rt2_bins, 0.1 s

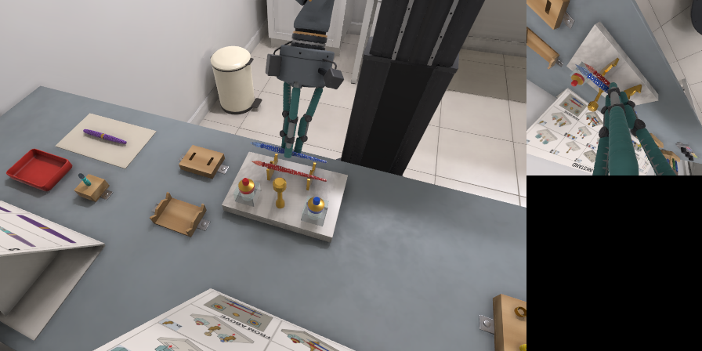R 425 -201 96, 50 1 -86, -86 -3 -50, 17. Camera 828 -68 571, -54 -27 -80, -37 93 -6

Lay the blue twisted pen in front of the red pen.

0 126 130 121 128 128 128 229
